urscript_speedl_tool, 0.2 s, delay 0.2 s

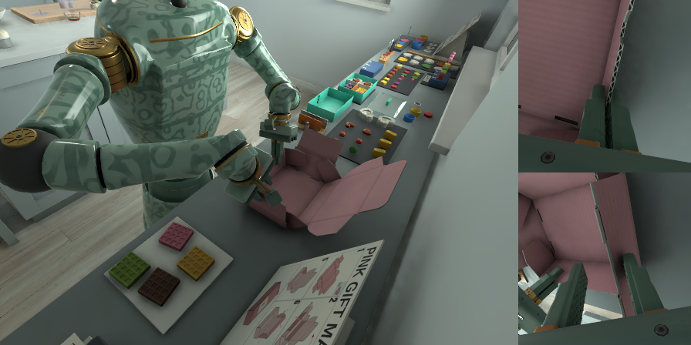R 47 474 461, 34 83 43, -49 55 -67, 36. L 102 562 679, 5 94 -34, -79 24 56, 3. Base. Camera 1389, 5 67 74, 100 -8 0

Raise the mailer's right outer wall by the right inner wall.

speedl(in_tool([-0.006, -0.089, 0.082, 0.04, 0.01, 0.00]), a=5) # right
rq_move(172) # right
speedl(in_tool([0.000, 0.000, 0.000, 0.00, 0.00, 0.00]), a=5) # left
rq_move(255) # left
set_base([0.000, 0.000, 0.00])
